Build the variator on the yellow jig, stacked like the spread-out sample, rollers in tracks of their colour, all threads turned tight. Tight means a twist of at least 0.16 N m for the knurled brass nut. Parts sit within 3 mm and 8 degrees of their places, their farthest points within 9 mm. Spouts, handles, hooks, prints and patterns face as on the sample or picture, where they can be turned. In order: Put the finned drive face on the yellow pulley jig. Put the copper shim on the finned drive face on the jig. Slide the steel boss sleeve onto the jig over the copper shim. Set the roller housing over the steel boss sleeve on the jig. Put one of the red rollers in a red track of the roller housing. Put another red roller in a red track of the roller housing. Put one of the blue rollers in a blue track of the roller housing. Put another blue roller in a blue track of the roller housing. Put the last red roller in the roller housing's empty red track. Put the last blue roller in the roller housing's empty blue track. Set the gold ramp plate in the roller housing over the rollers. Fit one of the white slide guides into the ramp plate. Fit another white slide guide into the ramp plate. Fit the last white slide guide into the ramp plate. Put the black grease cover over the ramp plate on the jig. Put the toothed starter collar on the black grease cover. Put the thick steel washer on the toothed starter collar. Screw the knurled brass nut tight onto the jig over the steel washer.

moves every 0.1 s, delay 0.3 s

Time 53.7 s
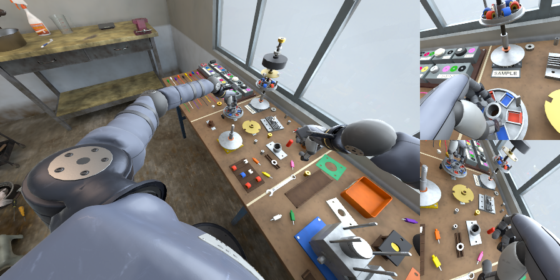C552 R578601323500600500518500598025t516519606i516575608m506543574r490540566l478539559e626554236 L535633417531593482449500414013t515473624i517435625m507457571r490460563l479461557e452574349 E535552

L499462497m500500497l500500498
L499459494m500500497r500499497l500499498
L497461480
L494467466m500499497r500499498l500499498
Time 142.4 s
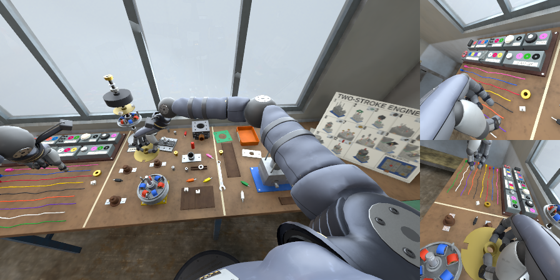C545 R435610340493594467402499518010t518529607i518563608m506545563r490542556l478542551e541554342 L368603324500600500584500445010t515471624i516436625m506457574r490460566l479461559e368538233 E476545

R505513476
R502514491
R500509499
hold
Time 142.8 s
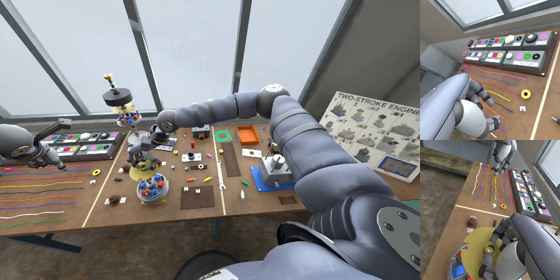C545 R439611322493594467402500518010t518529607i518563608m506545563r490542556l478542551e544550342 L368602324500600500584500445010t515471624i516436625m506457574r490460566l479461559e368538233 E476545

hold
hold
hold
R501503501
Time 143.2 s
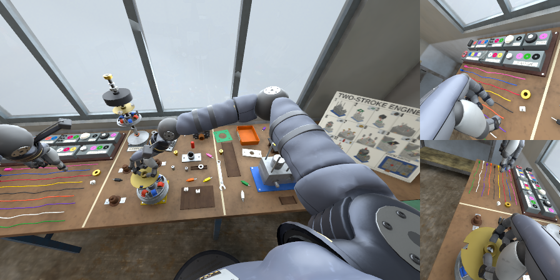C545 R439615321493594466402500518010t518529607i518563608m506545563r490542556l478542551e544552342 L369602324500600500584500445010t515471624i516436625m506457574r490460566l479461559e368538233 E476545

R501509501
R500515500
R500519499499499500500
R500523500
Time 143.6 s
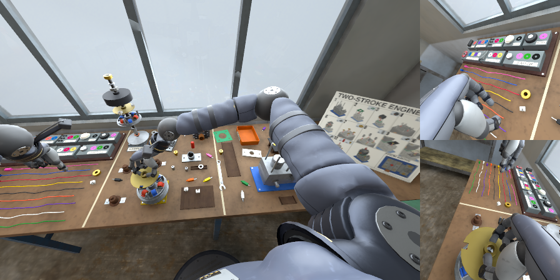C545 R440616321494594466402500518010t518529607i518563608m506545563r490542556l478542551e544553342 L369602324500600500584500445010t515471624i516436625m506457574r490460566l479461559e368538233 E476545

R500523500500500500500
R500518500
R500511500
hold
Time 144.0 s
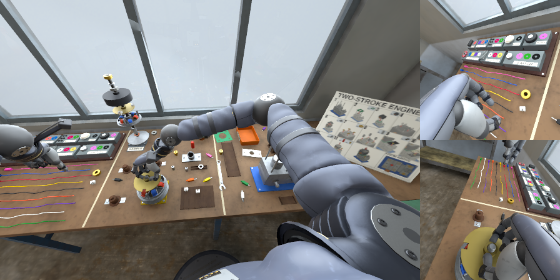C545 R439624321494594465401500517010t518529607i518563608m506545563r490542556l478542551e543559342 L369602324500600500584500445010t515471624i516436625m506457574r490460566l479461559e368538233 E476545

R501501500
hold
hold
Rt500517492i503483491r500501500
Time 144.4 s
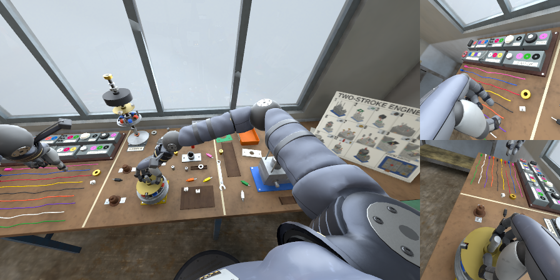C545 R439629321494594466402500518010t518529607i518563608m506545563r490542556l478542551e543561341 L369602324500600500584500445010t515471624i516436625m506457574r490460566l479461559e368538233 E476545

Rt500506498i501494498
Rt500499500i499501500r500499500
Rt501497500i498502499r500499500
Rt500496500i499503499
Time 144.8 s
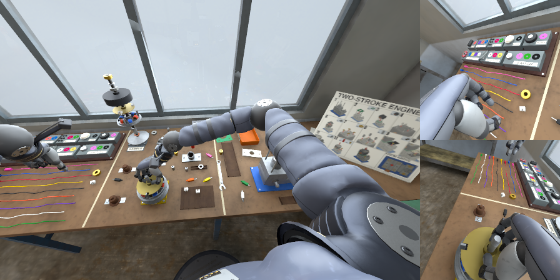C545 R440629321494594466402500518010t517529607i520563609m506545563r490542556l478542551e543561341 L369602324500600500584500445010t515471624i516436625m506457574r490460566l479461559e368538233 E476545

R500500500t500496500i499504499
Rt499495500i499507500m500499505r500499504l501498502
Rt499497500i499505500m500498507l501497503
Rm500499507r500499507l500498505
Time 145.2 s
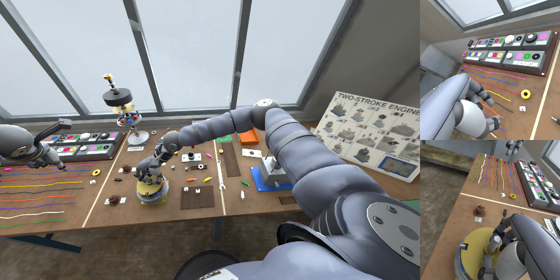C545 R440629321494594466402500518015t518526607i517566608m506545563r490541556l478542551e543561342 L369602324500600500584500445010t515471624i516436625m506457574r490460566l479461559e368538233 E476545

Rt500500499m500500506
R500499499r500500504l500500502
R500495499r500500502l501500502e501492501
R500490500r500500502
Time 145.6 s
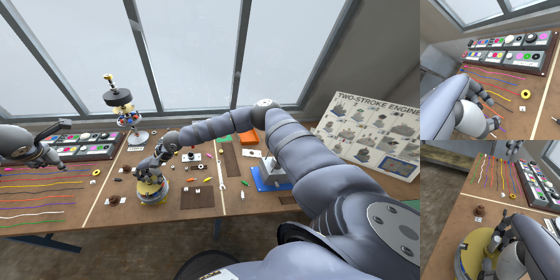C545 R439629321494594466402500518020t517522607i517571608m506543571r490540562l478539556e543561341 L369602324500600500584500445010t515471624i516436625m506457574r490460566l479461559e368538233 E476545

R500487501m500500501l500500502
R500487500l500500502
R501492500
hold
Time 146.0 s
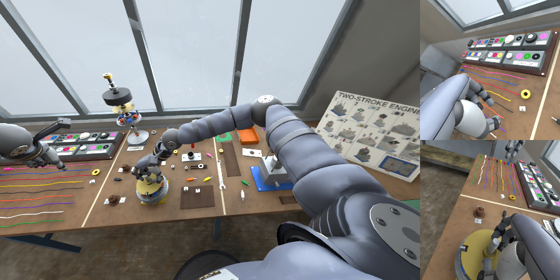C545 R439624321494594466402500518020t517522606i517572608m506543574r490540566l479539558e543557342 L369601324500600500584500445010t515471624i516436625m506457574r490460566l479461559e368537233 E476545

R500500500
hold
R500499499 L501500500t499505500i499495500
R500494499501500500500 L505498500500504500500t500506500i500494500
R501488500502500500500 L511497500500508500500i500495500
R505478503503500500500 L523498499500515500500t500503500
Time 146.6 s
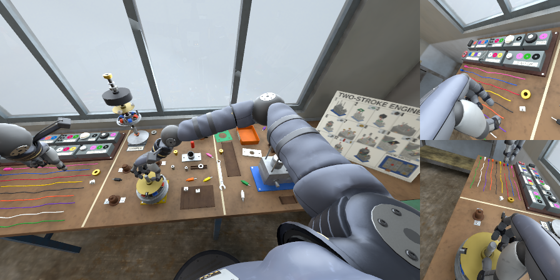C545 R440623321494594466402500518020t517522606i517572608m506543574r490540566l479539560e543556342 L369601324500600500584500445010t515471624i515435625m506457574r490460566l479461559e368538233 E476545

R511470507504500499500 L536501498500521500500e499499496
R524473515505500499500 L547503498500527500500e499498496
R535482522506500499500 L553503499500530500500e500500500
R541489526506500499500 L556504499500532500500e500501501
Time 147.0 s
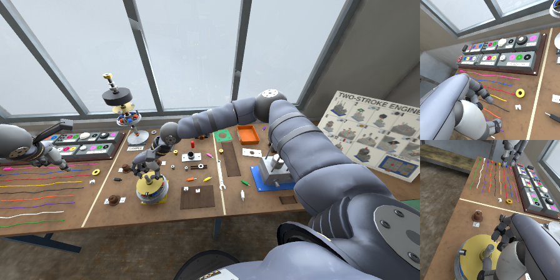C545 R441616322494595469402499518020t517522606i517572608m506543574r490540566l479539560e546550342 L376601324500600500573500432019t515477624i515430625m506457574r490460566l479461559e368537231 E476545

R542491527506500499500 L557504499500532499500e501498504
R542492528505500498500 L556504499500532499500
R541492527505500498500 L556503499500532500500
R541492527506500498500e538495489 L556504499500532500500
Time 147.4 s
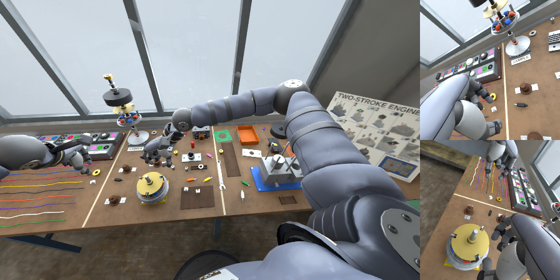C545 R456609332495597478402499518020t517522606i517572608m506543574r490540566l479539560e563546341 L398603323499600500536500407019t515477624i515430625m506457574r490460566l479461559e368538232 E476545

R542492527507500498500e534494488 L555504499500532499500
R541492527507500498500e533497487 L555503498500532499500
R540492526507499499500e531499486 L556503498500532499500
R537494523507499499500 L556505499500533499500
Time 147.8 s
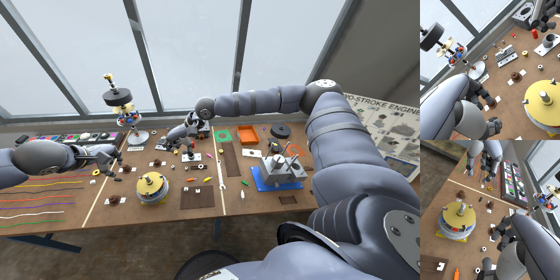C545 R472605343497599485402500518020t517522606i517572608m506543574r490540566l479539560e575545338 L420604323499600500495500400019t515477624i515430625m506457574r490460566l479461559e369537237 E476545

R533495520506500498500 L555504500500533500500
R522497515504500499500 L555504499500532500500e521502537
R512500509503500499500 L555504498500532499500e524506538
R505502503 L555504499500533499500
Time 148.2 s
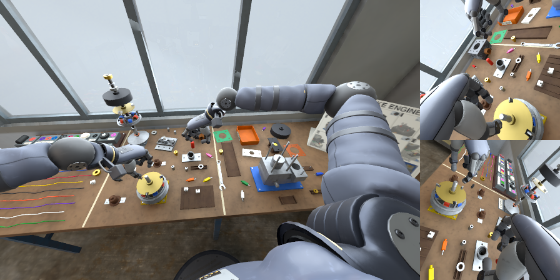C545 R490602355499600497402499517020t517522606i517572608m506543574r490540566l479539560e591545331 L447607322499600500443500418019t515477624i515430625m506457574r490460566l479461559e376536253 E476545

L554506499500533500500
L549514499500532500500
L541524499500528499500
L527538499500517499500e523532520
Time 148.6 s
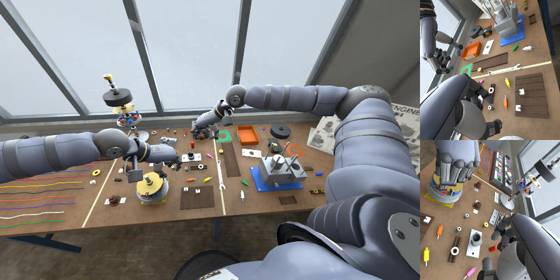C545 R496603359500600500402500517020t517522606i517572608m506543574r490540566l479539560e594545329 L471609322499600500411499454019t515477624i515430625m506457574r490460566l479461559e388542270 E476545

L514549499e516527512
L504551500501501500500
L500546499
L499534499
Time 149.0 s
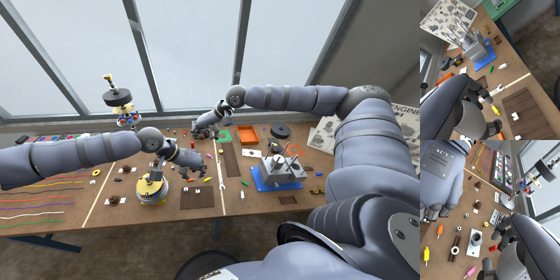C545 R495602358500600500402500517020t517522606i517572608m506543574r490540566l479539560e593545329 L486621321500600499401499485019t515477624i515430625m506457574r490460566l479461559e398555280 E476545

L500520500
L500509500
hold
hold
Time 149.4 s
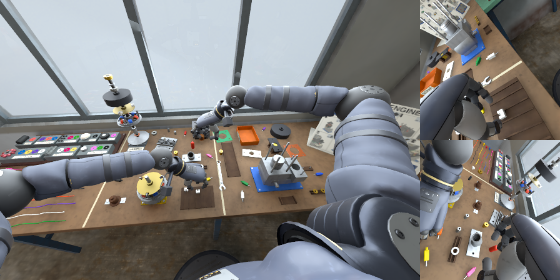C545 R496603358500600500402500517020t517522606i517572608m506543574r490540566l479539560e594545329 L487638321500600500401500485019t515477624i515430625m506457574r490460566l479461559e400564280 E476545

hold
hold
L500505499
L500510499
L500511499e502504501
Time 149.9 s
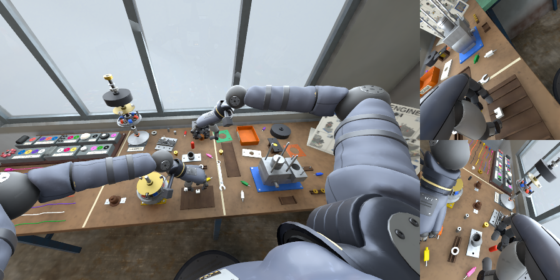C545 R495603358500600500402500517020t517522606i517572608m506543574r490540566l479539560e594545329 L487641321500600500401500485019t515477624i515430625m506457574r490460566l479461559e400565280 E476545

L500509500e502503501
L500505500e501503500
Le501503500
hold
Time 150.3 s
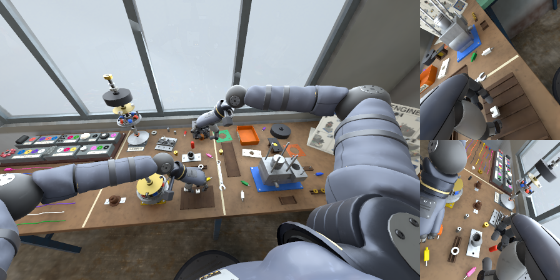C545 R495603358500600500402500517020t517522606i517572608m506543574r490540566l479539560e594545329 L487644321500600500401500485019t515477624i515430625m506457574r490460566l479461559e401567280 E476545

hold
Lt500496500i500504500
Lt500495500
Li500505500
Lt500496500i500505500
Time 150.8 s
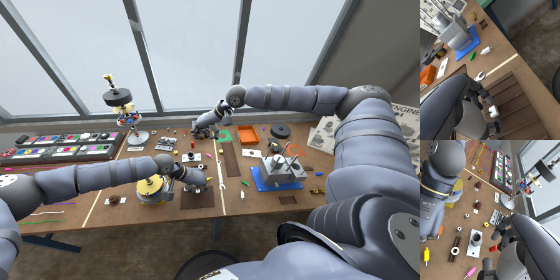C545 R495603358500600500402500517020t517522606i517572608m506543574r490540566l479539560e594545329 L487645321500600500401500485019t515477624i515430625m506457574r490460566l479461559e401568280 E476545

Lt500497500i500505500
Lt500497500i500505500
Lt500497500i500505500
Lt500497500i500505500
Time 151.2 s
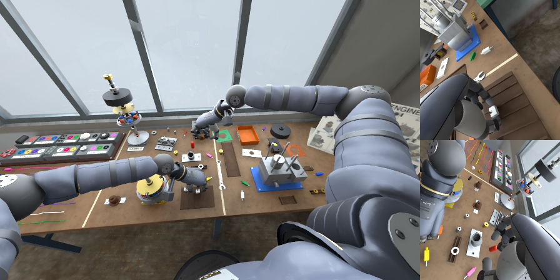C545 R495603358500600500402500517020t517522606i517572608m506543574r490540566l479539560e594545329 L487645321500600500401500485011t515472624i516435625m506457574r490460566l479461559e401568280 E476545

Lt500501500i500501500
Lt500496499i501505498
Lt500491498i501509497m500500497r500500498l500500498
Lt501488496i502510496r500500497l501500497
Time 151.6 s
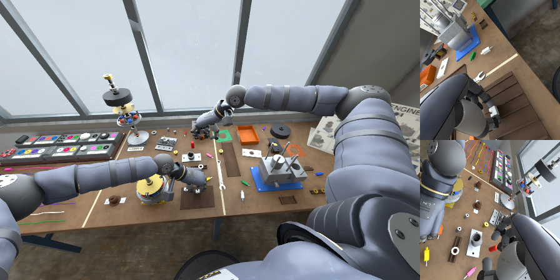C545 R495603358500600500402500517020t517522606i517572608m506543574r490540566l479539560e594545329 L487645321500600500401500485006t515470624i516440626m506457574r490460566l479461559e401568280 E476545

Lm500500497
L500494500t502488497i502511497m500500497r500500497l501499497
L500486500m500500497r500500497
L500474500t501489497m500500497l500500498e495482500
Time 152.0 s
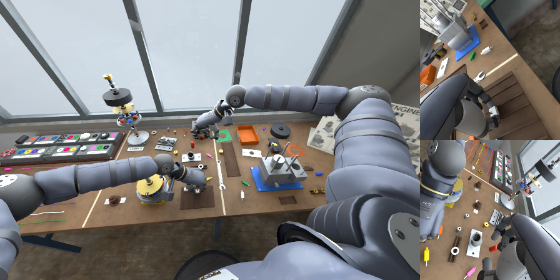C545 R495603358500600500402500517020t517522606i517572608m506543574r490540566l479539560e594545329 L487645321500600500401500485005t515469624i516441625m506457572r490460563l479461557e401568280 E476545

L498463500m500500497r500500497l500500498e493476499
L490457501499497499500e487473494
L479457502497493499500i501512496m500500497r499499497l500499498
L466463504495487498500
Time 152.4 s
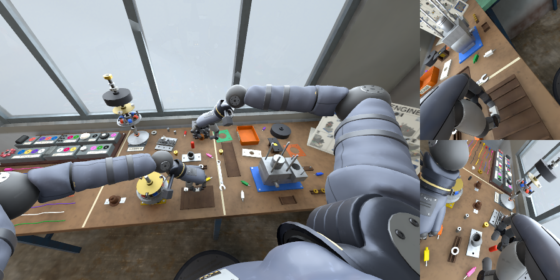C545 R495603358500600500402500517020t517522606i517572608m506543574r490540566l479539560e594545329 L487637321500600500401500485004t515468624i516441626m506456568r491460560l479460554e399561280 E476545

R499499500 L457472505493483497500m500500497l500499498
Re500499500 L452477505492481497500e472487472
L451480505492480498500m500499498r500498499l500499499e475485471
L451480506493480497500e476489470
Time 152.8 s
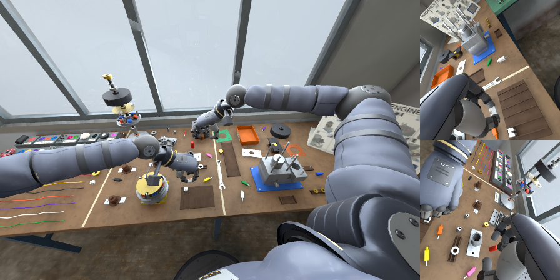C545 R495602358500600500402500517020t517522606i517572608m506543574r490540566l479539560e593545329 L476620322502600495404501471004t515468624i516441626m506456565r490459557l479459552e388552272 E476545

L451480506493481496500e478493469
L450480506493481495500
L450485504493481495500
L452495505494481495500
